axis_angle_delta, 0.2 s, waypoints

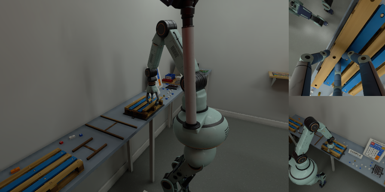R 330 -120 882, -6 1 -100, 100 2 -6, 31, tips 0 -28 147, 17 13 144, -16 13 144. Base. Camera -295 964 1433, 51 -78 -37, -84 -54 -2

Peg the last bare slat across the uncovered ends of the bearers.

position: 0.0 0.1 -0.9; rotation: 0.39 0.92 0.00 1.8; gripper: 1.6; thumb: 0.0 1.1 -0.4; index: -0.3 -0.6 -0.2; middle: 0.3 -0.7 -0.2
base: 0.0 0.0 0.0
